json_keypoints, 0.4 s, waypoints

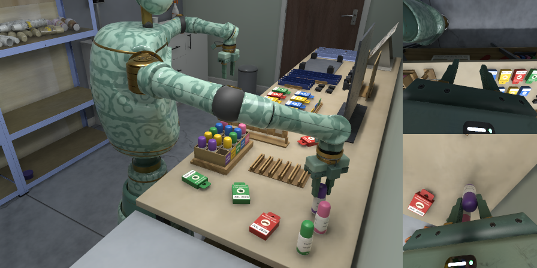R 568 -468 91, 1 2 -100, 99 16 2, 31. L 410 359 190, 0 2 -100, 76 65 2, 50. Base. Camera 169 -1192 697, 6 88 -48, 100 -7 -2
{"right": {"points": [566.5, -470.4, 210.6, 542.9, -472.1, 90.2, 592.9, -463.9, 91.0]}, "left": {"points": [409.6, 356.6, 309.5, 436.4, 381.8, 190.1, 383.7, 336.3, 188.9]}, "base": [0.0, 0.0, 0.000]}

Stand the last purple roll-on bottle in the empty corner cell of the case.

{"right": {"points": [562.5, -465.9, 314.1, 541.5, -467.2, 193.8, 586.6, -459.9, 194.5]}, "left": {"points": [409.3, 356.7, 309.7, 436.2, 381.9, 190.3, 383.4, 336.4, 189.1]}}
